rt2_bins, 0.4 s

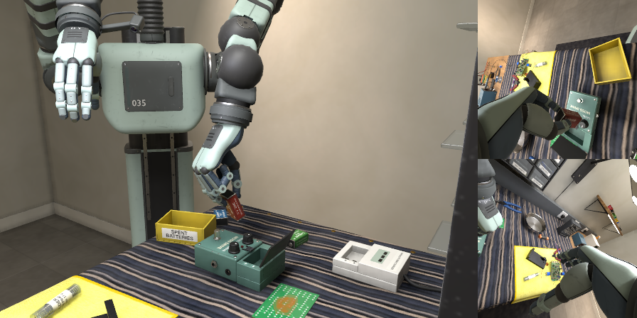R 555 -68 265, 0 0 -100, 100 0 0, 81, tips 13 -10 103, 18 89 104, 3 90 105, -11 90 102. L 575 133 120, 2 37 -93, -34 88 35, 6, tips 13 -26 104, 14 -50 105, 5 -38 53, -8 -36 47. Camera 1171 50 348, -95 16 -26, 17 99 0

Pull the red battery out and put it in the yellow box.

0 128 128 128 128 128 128 0 128 128 128 128 128 128 128 128 128 128 128 128 92 112 127 144 133 76 255 128 128 128 128 128 128 128 128 128 128 128 128
